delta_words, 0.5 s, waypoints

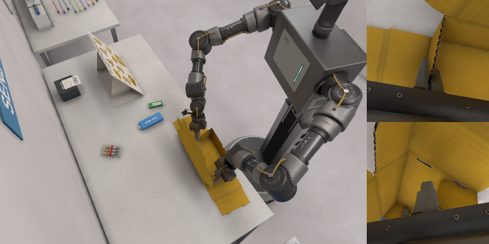R 73 1240 696, 0 89 -45, 42 40 81, 0. L 160 1265 480, -39 91 -17, -41 0 91, 2. Base. Camera 1289, 0 84 54, 100 0 0

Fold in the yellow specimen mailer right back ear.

R left 68 up 4 away 81 tipaway 2 ccw 36 tipleft 35 open 1 L left 1 down 6 near 1 tipaway 0 close 2 B500500500
